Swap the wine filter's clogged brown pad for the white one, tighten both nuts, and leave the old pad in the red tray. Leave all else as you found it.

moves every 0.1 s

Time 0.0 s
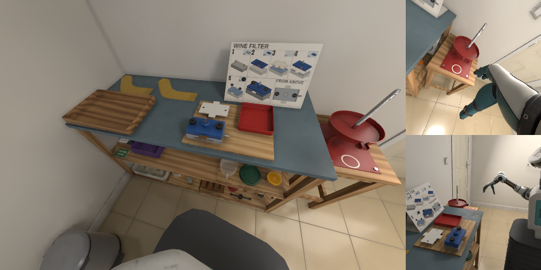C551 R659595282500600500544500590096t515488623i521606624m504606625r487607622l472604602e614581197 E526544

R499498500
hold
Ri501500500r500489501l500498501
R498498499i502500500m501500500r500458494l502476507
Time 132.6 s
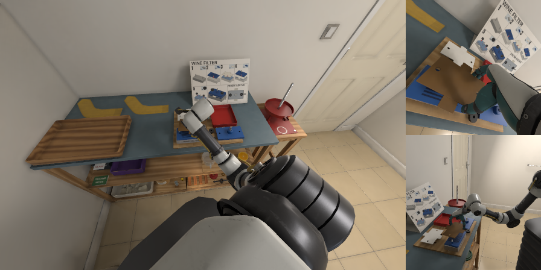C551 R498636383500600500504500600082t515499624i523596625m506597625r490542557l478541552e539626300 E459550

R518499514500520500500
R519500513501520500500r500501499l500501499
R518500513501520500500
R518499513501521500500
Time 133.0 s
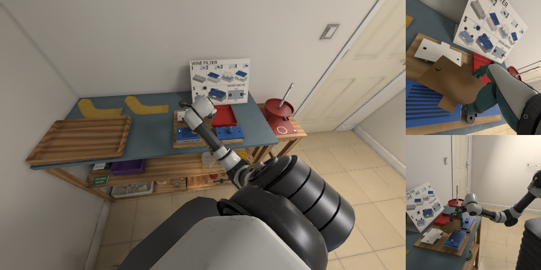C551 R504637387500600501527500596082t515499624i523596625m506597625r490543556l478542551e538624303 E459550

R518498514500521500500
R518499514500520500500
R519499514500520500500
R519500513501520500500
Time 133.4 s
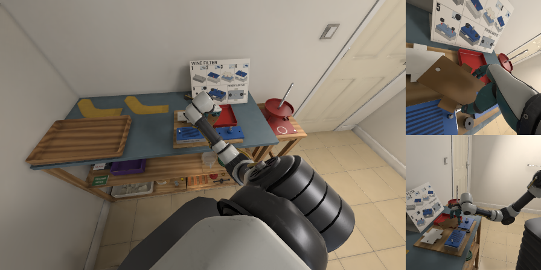C551 R512637394499600500555500584083t515499624i523596625m506597625r490543556l478542551e537621308 E459550

R519501513501521500500
R518502513501520500500
R518503513500520500500
R518503513500520500500
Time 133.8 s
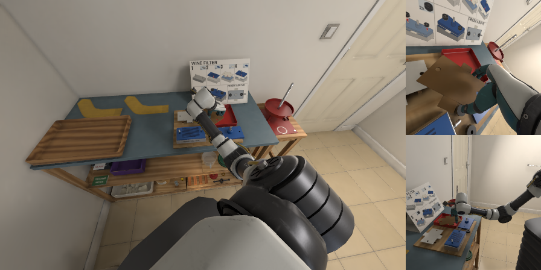C551 R519639399499600501575500566083t515499624i523596625m506597625r490543556l478542551e535618313 E459550

R519504513500520500500
R519504513501520500500
R518503513501520500500
R518503513501521500500
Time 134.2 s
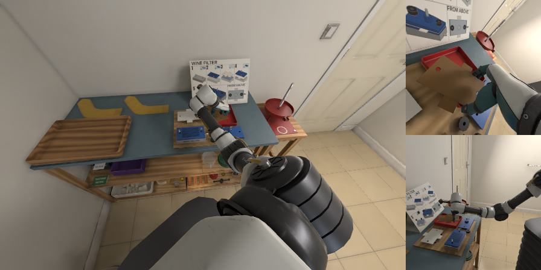C551 R526641405499600502590500544083t515499624i523596625m506597625r490543556l478542551e533614319 E459550

R518503513500521500500
R518504513500520500500
R518503514500520500500t500525500m501488499
R516503511501517500500
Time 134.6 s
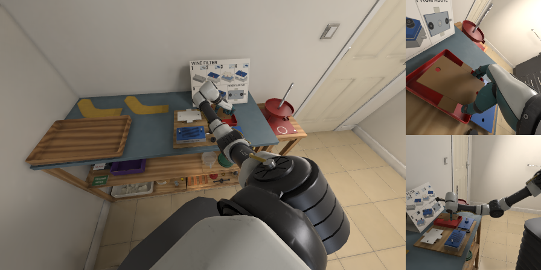C551 R533643410500600501598500518082t515499624i523596625m507596625r490543556l478542551e528607326 E459550

R510500506501510500500
hold
hold
hold
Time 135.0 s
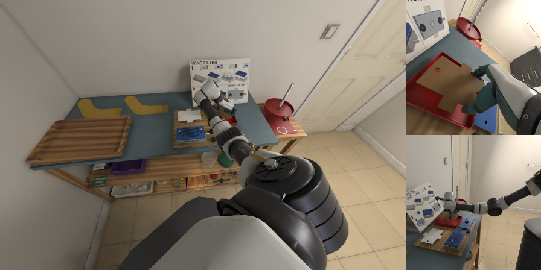C551 R535643412500600502599500513082t515499624i523596625m507596625r490543556l478542551e527604328 E459550

hold
hold
R499509498500500499500
R499519498500500498500
R499526498
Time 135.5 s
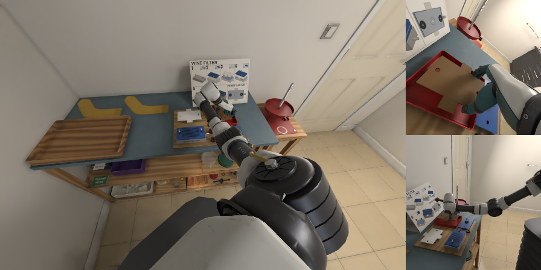C551 R535647411501600502599499513082t515499624i524596625m507596625r490543556l478542551e526604328 E459550

R499524498
R499519498
R500512498
Rt502525500m499489500
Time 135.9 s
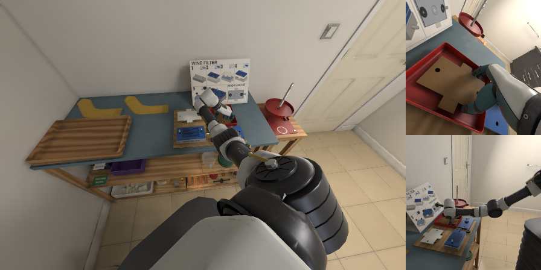C551 R534655411501600502599498513082t515499624i524596625m507596625r490543556l478542551e524605327 E459550

R500500498
hold
hold
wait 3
R501497498
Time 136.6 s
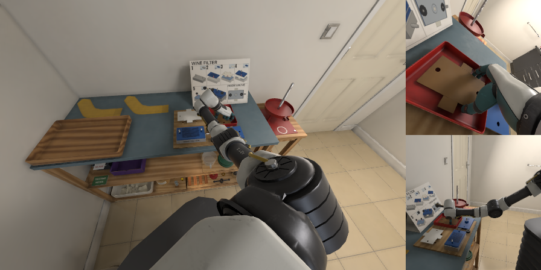C551 R534656411501600502599498513082t515499624i523596625m506596625r490543556l478542551e524605327 E459550

hold
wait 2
Rt501519501i499489501m500491500
Rt500506501i500496501m500497501
Rt500499500i500501500m500501500
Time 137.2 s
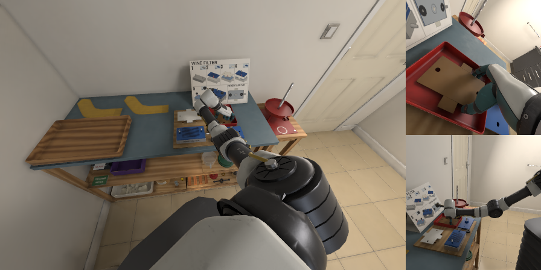C551 R535656411501600502599498513084t515498624i523596625m506597625r490543556l478542551e524605327 E459550

Rt500497500i500503500m500503500
Rt500496500i500505500m500505500
Rt500494499i500506500m500507500r500500503l501498502
Rm500504500r500499504l500499503
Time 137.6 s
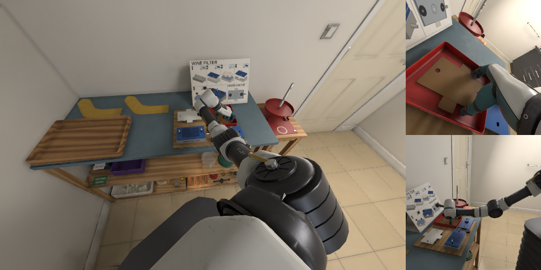C551 R535656411501600502599498513095t515493624i523603625m506602625r490543557l478542551e524605327 E459550

Rt500498500i500501500r500498507l500499504
R499495499500499500500r500499504l500499503
R498479499499499501500i500499500r500501503l501498504
R496463500498497501500r500500502
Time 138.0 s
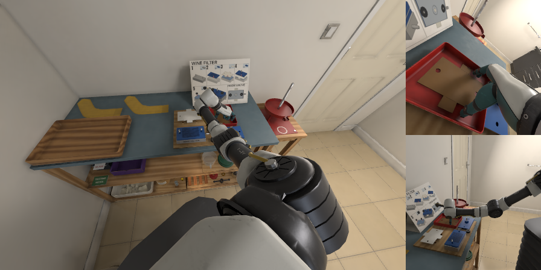C551 R534654411501600501599499514096t515491624i523603625m506604625r490541563l478540556e524605327 E459550

R491465501499491501500r500500502l501499503
R486481502499484501500
R483495502499480500500r500499501
R481498504500479500500r500499501
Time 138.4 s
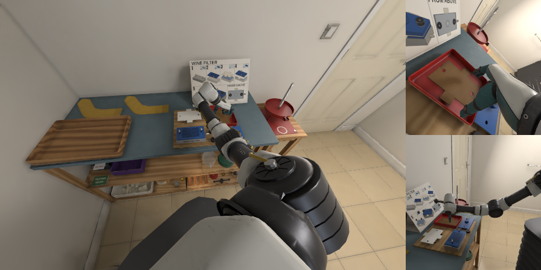C551 R530645413500600500595500530096t515491624i523603625m506604625r490541565l479538559e526606326 E459550

R480498503500479500500r500499501
R481499503500478500500
R481498503500478500500
R481499504501479500500
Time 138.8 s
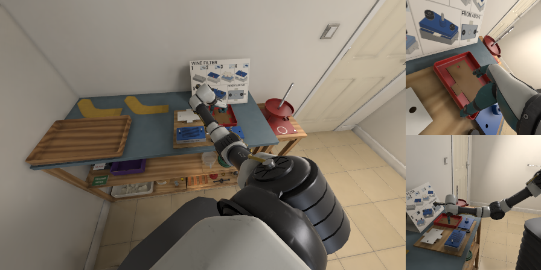C551 R524645414500600500585500553096t515491624i523603625m506604625r490540566l479538559e526609323 E459550

R480498504501479501500
R480498504500479501500
R481498503500479500500
R481498504501479500500
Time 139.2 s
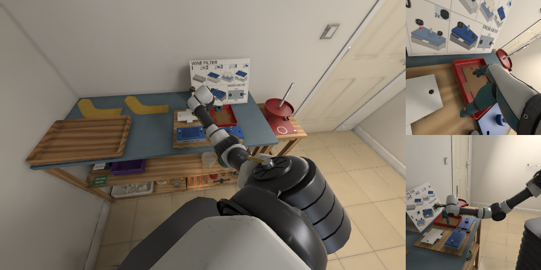C551 R515645416500600500564500576096t515491624i523603625m506604625r490540566l479538559e526611322 E459550

R481498504501479500500
R481497504500479500500
R481498503500478500500
R481498503500479500500
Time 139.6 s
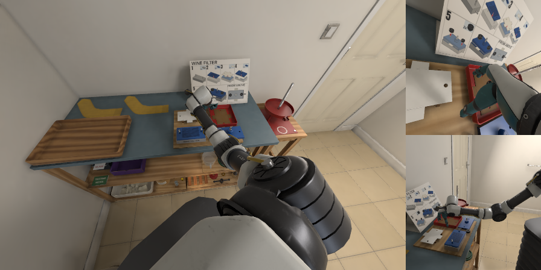C551 R508645418501600500540500591096t515491624i523603625m506604625r490540566l479538559e526611321 E459550

R481499503500479501500
R481498504500479501500
R481498504501479501500
R481497504501479500500
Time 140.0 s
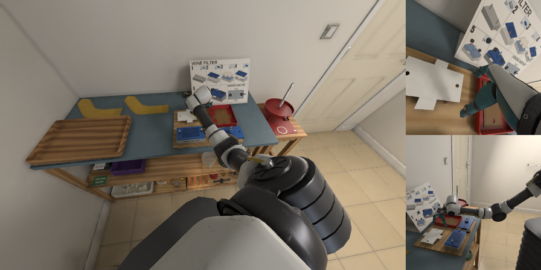C551 R501646420500600500514500599096t515491624i523603625m506604625r490540566l479538559e526611321 E459550

R481498503501479500500
R482497503500480500500
R488498502500487500500
hold
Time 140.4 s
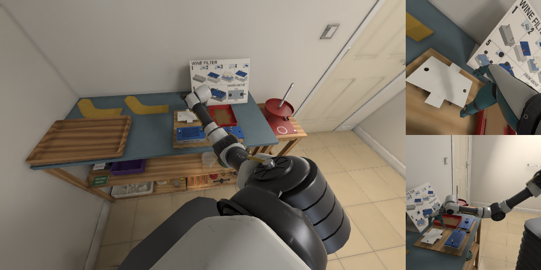C551 R494646422501600500489500599096t515491624i523603625m506604625r490540566l479538559e524609323 E459550

hold
R500498498
hold
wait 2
R500508499t500497499i500503499m500503500
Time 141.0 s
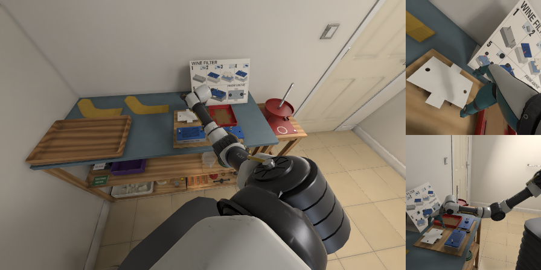C551 R494646422500600500488500599096t515491624i523603625m506604625r490540566l479538559e524609323 E459550

R500517499500500501500
R500519498m500502500
R500513498
R500509498
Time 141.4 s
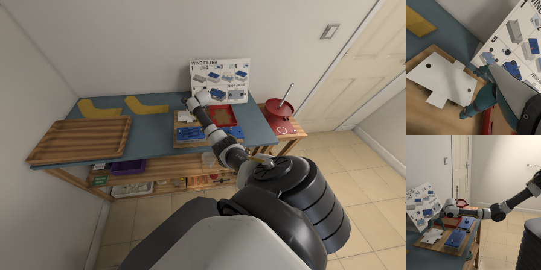C551 R494653422500600500488500599096t515488623i523606624m506606625r490540566l479538559e524610322 E459550

R500508498
R500505499
hold
hold
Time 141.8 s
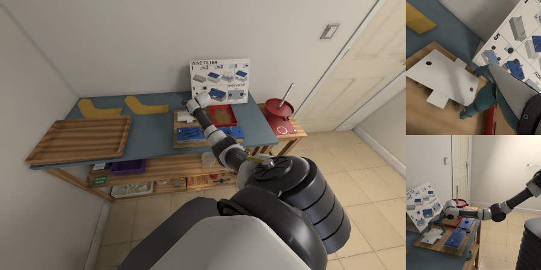C551 R494655422500600500488500599096t515488623i523606624m506606625r490540566l479538559e524611321 E459550

hold
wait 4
Rt500509502i500486502m500490500
Rm500488500
Rt500508501i500493501m500488500
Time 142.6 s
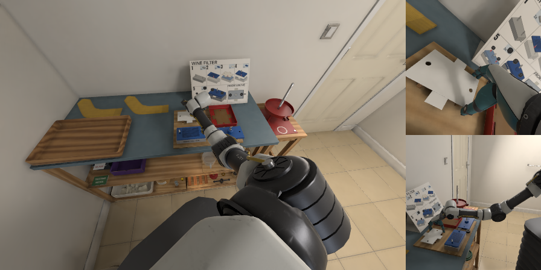C551 R494655422500600500488500599086t515494624i523595626m506596625r490540566l479538559e524611321 E459550

Rt500499500i501502500m500495500
Rt500503501i500499500m500499500
Rt500514502i500493500m500495500r500500498l500501499
Rt501525502i500488501m500491500r500500497l501500498
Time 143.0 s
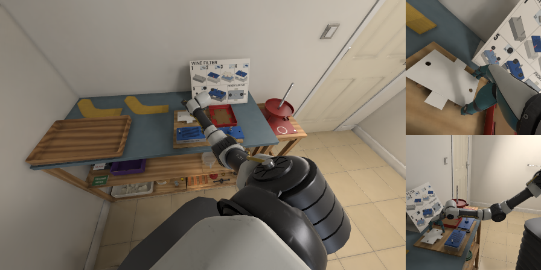C551 R494655422500600500488500599084t515496625i523595625m506595625r490540565l479539558e524611321 E459550

Rt501529501i500487501m500487499r500500497l501500497
R500495498t501527501i499486501r500500497l501500497
R500487496i499485501m500486499r500500497
R501476492r500500497l500500498
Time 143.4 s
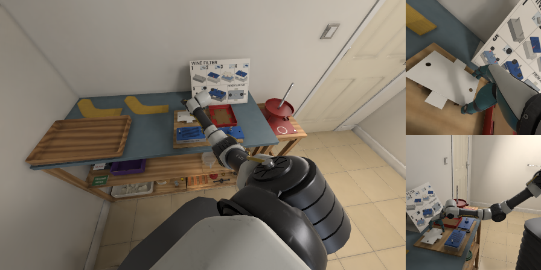C551 R494652421500600500488500599083t515497625i523595626m507595625r490540561l479539555e524611321 E459550

R502465482500500502500r500500497l500500498
R504460471499499503500
R506461462499499503500r500501498l500501498
R506469456499500503500
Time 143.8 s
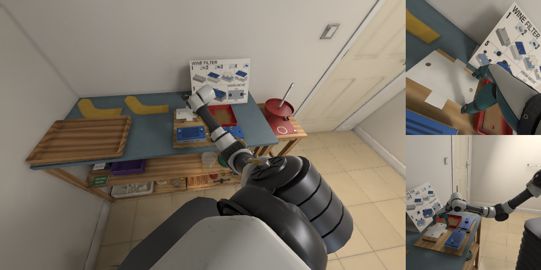C551 R496639411496600500488499599083t515497625i523595626m507595625r490540558l479540553e533614318 E459550

R506483449
R506494443r499501499l500501499
R507500441
R506502445
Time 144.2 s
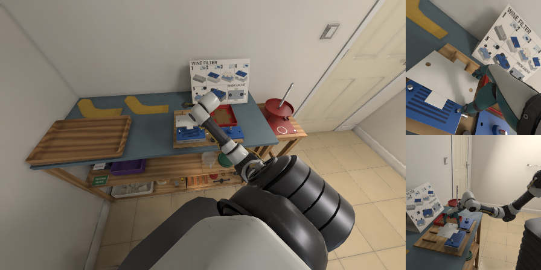C551 R498637390495600500488499599083t515497625i523595626m507595625r490541557l478541552e546620308 E459550

R505505455r500501499l500501499
R503507468
R501505483
R500502494
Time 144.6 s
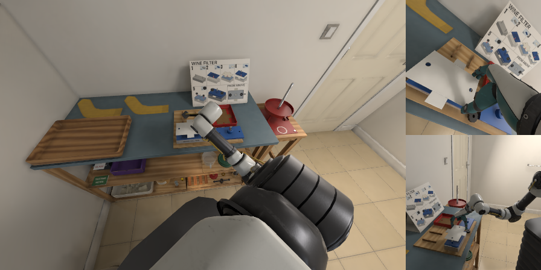C551 R499639380495600500488500599083t515497625i523595626m507595625r490542556l478542551e553623300 E459550

hold
hold
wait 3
R499499500
hold
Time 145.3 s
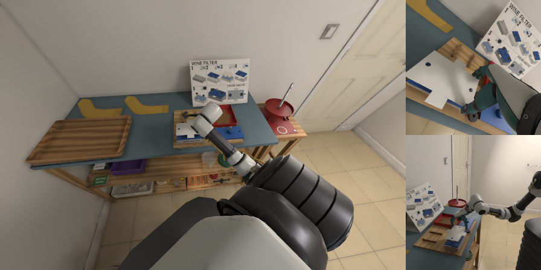C551 R499639380495600499488500599083t515497625i523595626m507595625r490542556l478542551e553623299 E459550

hold
hold
R499500500501499499500
R499501501501498499500
R499502501
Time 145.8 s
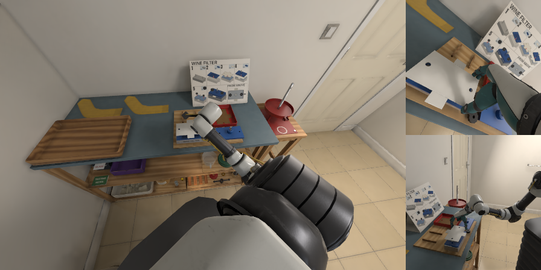C551 R499640380496600500487500599083t515497625i523595626m507595625r490542556l478542551e552623299 E459550

R500502500
R500503499
R499503499
R499502499
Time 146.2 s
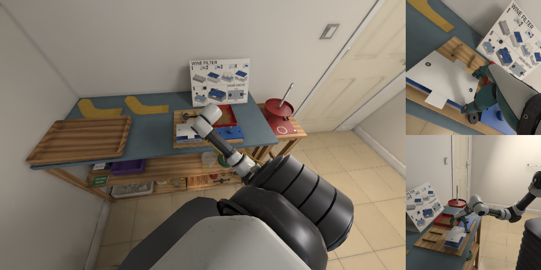C551 R499642381496600500486500599083t515497625i523595626m507595625r490542556l478542551e552623299 E459550

R499501499
R500500499
hold
hold
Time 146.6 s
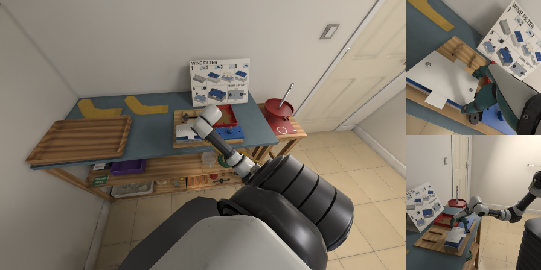C551 R499642381496600500486500599083t515497625i523595626m507595625r490542556l478542551e552623298 E459550

hold
R499504499
R499509499
R499511499
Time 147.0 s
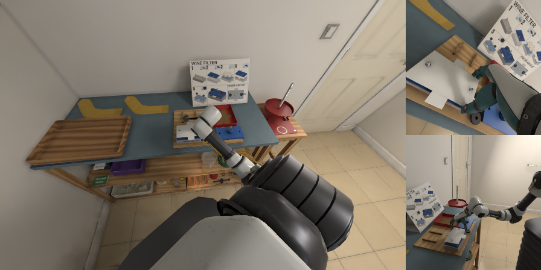C551 R499645381496600500486500599083t515497625i523595626m507595625r490542556l478542551e552624297 E459550

R500508499
R499506499
R499505499
hold
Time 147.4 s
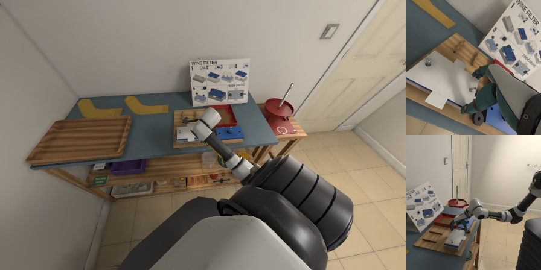C551 R499647381496600500486500599083t515497625i523594626m507594625r490542556l478542551e552625296 E459550

R500500499
R500500499
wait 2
Rt500513502i500493501m500493500
Rt499500500i500499500m500499500
Rt500498500i500502500m500502500
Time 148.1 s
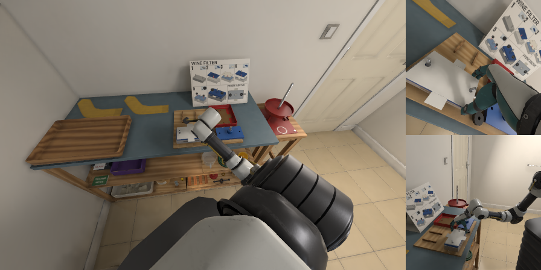C551 R499648381496600500486500599085t515494625i524595626m507595625r490542556l478542551e552625296 E459550

Rt500497500i500505500m500505500
Rt500495499i500509499m500510500r500499502l500499501
Rt500495499r500497503l501497503
Rt500498500r500499506l501498505
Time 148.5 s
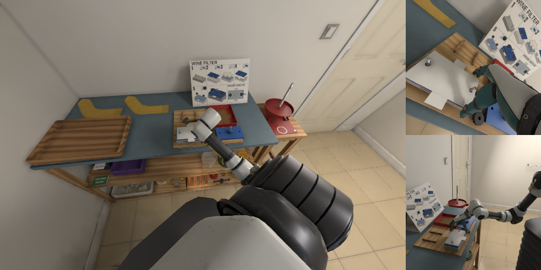C551 R499648381496600500486500599096t515489623i524604625m507604625r490540559l478539553e552625296 E459550

Ri500501500r500500504
Rr500499503l500500502
Rr500500502l500500502
Rr500500502
Rr500500502l500500502
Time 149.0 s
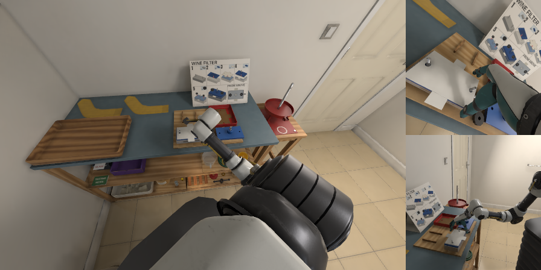C551 R499648381496600500486500599096t515490624i524604625m507605625r490540564l478539557e552625296 E459550

Rr500500502
Rl500500502
R499493499e502494501
R499485499r500500501l501500501e501486501
R499475500e501478501
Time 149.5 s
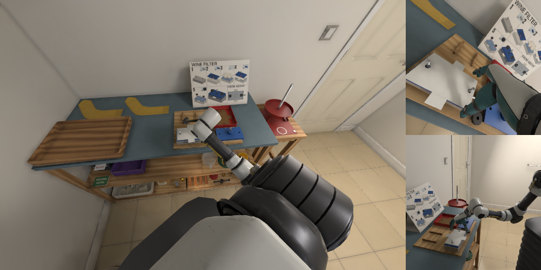C551 R499647381496600500486500599096t515490624i524604625m507605625r490540566l479539559e551626296 E459550

R499470499e501473502
R500471499e501473501
R500474499e501474500
R500476499e501475499
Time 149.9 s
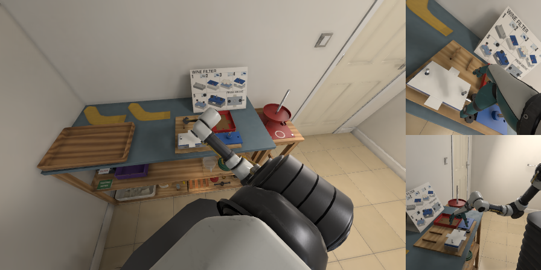C550 R498646383496600500486499599096t515490624i524604625m507605625r490540566l479539560e550626298 E459550

R499477499e501476499
R499480499e501477498
R499487499e501481497
hold
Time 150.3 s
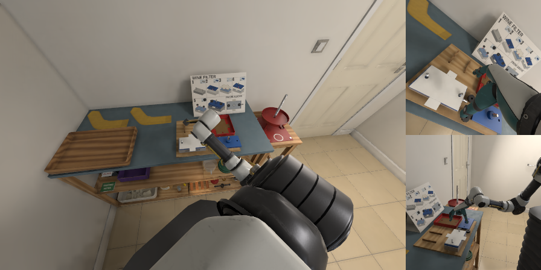C550 R497648383496600500486499599096t515490624i524604625m507605625r490540566l479539560e549626298 E459550

hold
hold
hold
hold
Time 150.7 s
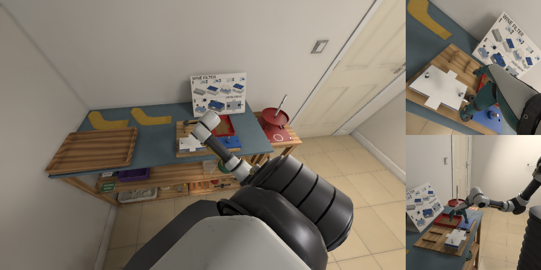C550 R497649383496600500486500599096t515490624i524604625m507605625r490540566l479539560e548625297 E459550

R512501500501506504500t500509501i500492501m500493500
R526506500502512508500t500514501i500487501m500488500
R536509500503516511500t500512500i500488500m500488500
R537508499503516512500t500510499i500491499m500488500
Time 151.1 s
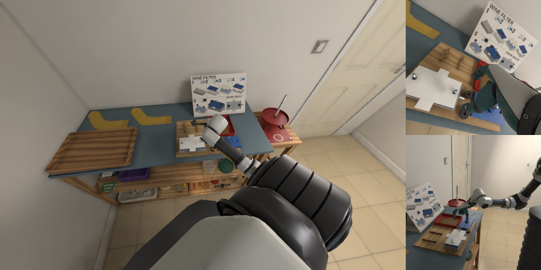C550 R506652384486599504502496600073t515504625i524590626m507592625r490540566l479539560e561622296 E459550

R536508499503516511500t500511500i500490500m500488500
R535509499503516511500t500507500i500489500m500488500
R534509500503517511500t500506500i500495500m500495500
R535509500503517511500i500496500m500496500
